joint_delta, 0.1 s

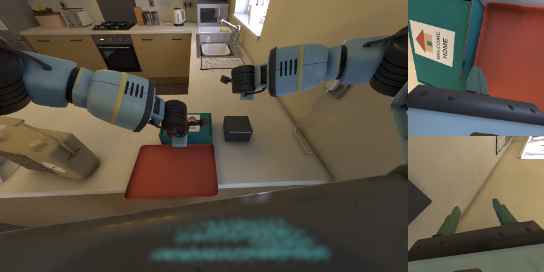R joints 120 32 -123 98 -133 83 5, 607 -291 219, 67 -52 -52, 57 -8 82, 70. L joints 119 9 -126 102 -99 52 -2, 466 21 79, 35 -4 -94, -93 14 -35, 0. Torso joints 514. Base. Head -8 49. Camera 94 -11 526, 65 -9 -75, -14 -99 0

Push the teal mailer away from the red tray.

R501501500502500501501500 L470489491463485488491501 B500500500 E501500
